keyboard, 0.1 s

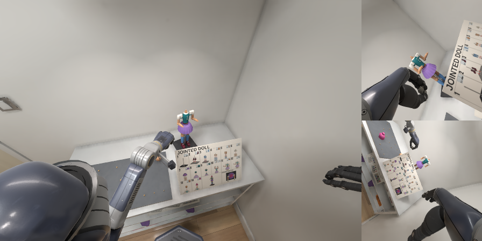R 456 356 90, 26 94 21, -62 0 78, 96, tips 15 -12 123, 21 106 124, 4 106 125, -13 107 122, -28 104 102. L -66 542 400, 1 91 42, -48 37 -79, 6, tips 15 -37 124, 24 -56 125, 6 -59 125, -10 -42 56, -22 -42 51. Base. Camera 849, 0 68 74, 100 0 0

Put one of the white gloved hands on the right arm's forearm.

L> d6 r5 w9 i4 q1 j1 x6
